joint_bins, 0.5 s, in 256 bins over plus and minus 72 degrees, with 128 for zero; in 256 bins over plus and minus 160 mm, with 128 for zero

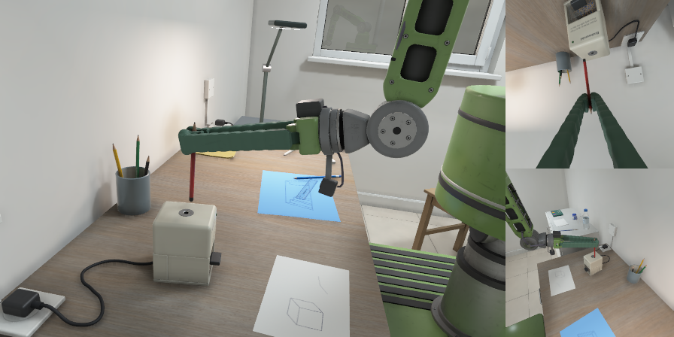R joints 53 60 114 48 -72 -5, 291 -677 251, -17 -96 -24, 98 -18 0, 3. Torso joints 93. Camera 850 -493 438, -92 -13 -37, -17 98 8

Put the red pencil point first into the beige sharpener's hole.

127 136 124 128 121 131 0 128
